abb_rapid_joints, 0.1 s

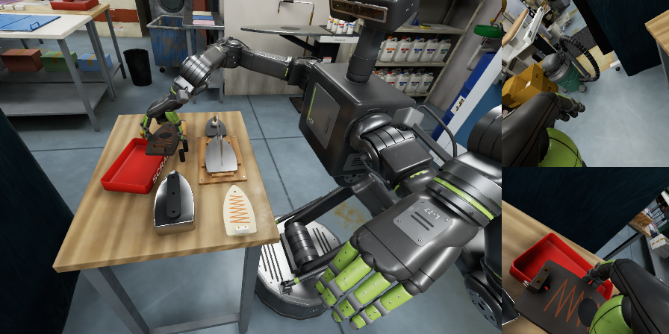R joints 99 25 -88 93 -118 86 -101, 565 -66 974, 1 2 -100, 98 -17 0, 78, tips 14 1 125, 24 95 125, 6 94 125, -10 43 56, -22 42 51. L joints -25 77 85 120 87 -115 27, 271 480 1099, 1 0 -100, -97 -26 -1, 96, tips 15 12 123, 21 -106 124, 4 -106 125, -13 -107 122, -28 -104 102. Torso joints 336. Base. Camera 462 596 1406, -20 -73 -65, -98 20 6
T_ROB_R: MoveAbsJ [98.9,24.6,-88.2,92.9,-117.8,86.3,-101.2], vmax, fine, tool0;
T_ROB_R: g_MoveTo 78.0;
T_ROB_R: Set_thumb [14.3,1.2,124.8];
T_ROB_R: Set_index [23.6,94.6,125.3];
T_ROB_R: Set_middle [6.2,93.7,125.2];
T_ROB_R: Set_ring [-10.2,42.7,55.6];
T_ROB_R: Set_little [-22.2,42.2,50.9];
T_ROB_L: MoveAbsJ [-25.0,77.1,84.6,120.1,86.7,-115.0,26.8], vmax, fine, tool0;
T_ROB_L: g_MoveTo 96.0;
T_ROB_L: Set_thumb [15.0,12.0,123.1];
T_ROB_L: Set_index [21.1,-105.7,124.2];
T_ROB_L: Set_middle [4.0,-106.2,125.3];
T_ROB_L: Set_ring [-12.6,-106.9,121.5];
T_ROB_L: Set_little [-28.2,-104.4,102.2];
Set_torso [336.4];
Set_base [0.0,0.0,0.0];

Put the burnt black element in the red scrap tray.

T_ROB_R: MoveAbsJ [96.6,20.7,-89.6,83.4,-120.1,82.3,-103.3], vmax, fine, tool0;
T_ROB_R: g_MoveTo 63.1;
T_ROB_R: Set_thumb [16.3,36.0,121.9];
T_ROB_R: Set_index [22.0,74.1,125.4];
T_ROB_R: Set_middle [6.2,81.3,124.3];
T_ROB_R: Set_ring [-10.5,42.1,56.1];
T_ROB_R: Set_little [-21.9,42.2,51.1];
